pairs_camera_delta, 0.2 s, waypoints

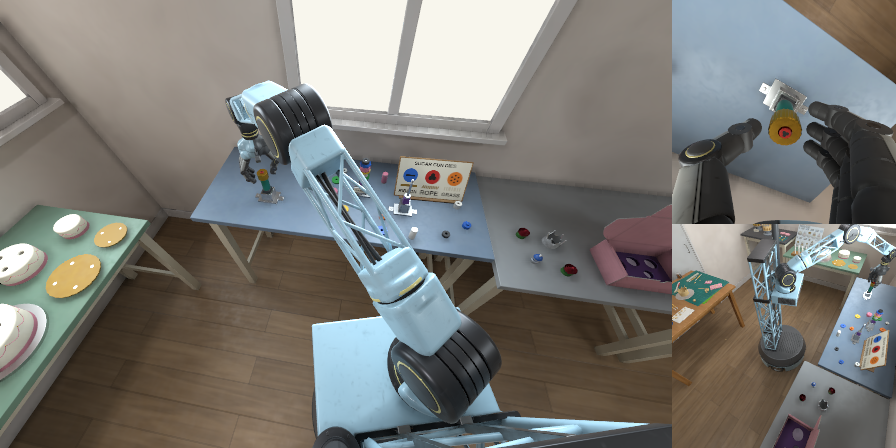R -306 -216 1056, 0 58 81, -95 24 -18, 61, tips 0 -43 176, 30 40 178, 0 42 179, -30 41 178. Base. Camera 1686, 0 -59 -81

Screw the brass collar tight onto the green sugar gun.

position x=+0 y=-1 z=+1 rotation rx=+0.0 ry=-13.7 rz=-19.1 grip=+1 thumb thumb_x=+0 thumb_y=+0 thumb_z=+0 index index_x=+0 index_y=+0 index_z=+0 middle middle_x=+0 middle_y=+0 middle_z=+0 ring ring_x=+0 ring_y=-1 ring_z=+0 | base forward=+0 left=+0 turn_left=+0.0
